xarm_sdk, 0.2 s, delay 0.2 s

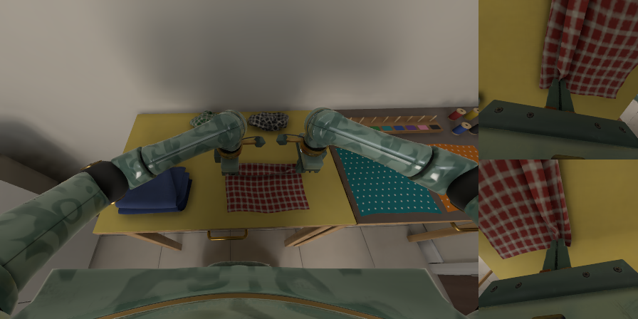R 448 -201 782, 1 0 -100, 100 0 1, 2. L 439 25 782, 0 0 -100, -100 -1 0, 2. Base. Head 0 58. Camera 157 0 1306, 53 0 -85, 0 -100 0
right.set_servo_cartesian([448.2, -200.9, 782.3, 179.6, 0.0, 89.9])
right.set_gripper_position(14)
left.set_servo_cartesian([439.4, 24.8, 782.4, -180.0, -0.1, -89.6])
left.set_gripper_position(14)
base.move(0.0, 0.0, 0.0)
head.move(-0.1, 57.9)

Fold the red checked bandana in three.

right.set_servo_cartesian([444.4, -201.0, 780.8, 179.6, 0.0, 89.8])
right.set_gripper_position(115)
left.set_servo_cartesian([436.0, 23.9, 780.7, -180.0, 0.3, -89.6])
left.set_gripper_position(114)
base.move(-0.1, 0.1, 0.0)
